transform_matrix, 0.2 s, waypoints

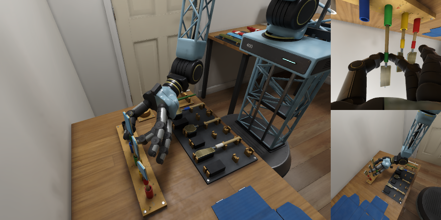R 832 206 143, 84 42 -35, -45 89 0, 6, tips 0 -15 175, 30 95 176, 0 14 177, -30 95 177. Camera 861 540 495, -28 -72 -64, -92 40 -4
matrix: -0.316 -0.446 0.837 0.832 -0.153 0.895 0.419 0.206 -0.936 0.004 -0.351 0.143; gripper: 0.006; thumb: 0.000 -0.015 0.175; index: 0.030 0.095 0.176; middle: 0.000 0.014 0.177; ring: -0.030 0.095 0.177

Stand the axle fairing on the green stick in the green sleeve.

matrix: -0.317 -0.445 0.838 0.832 -0.152 0.895 0.418 0.206 -0.936 0.005 -0.351 0.123; gripper: 0.000; thumb: 0.000 0.006 0.165; middle: 0.000 -0.018 0.159
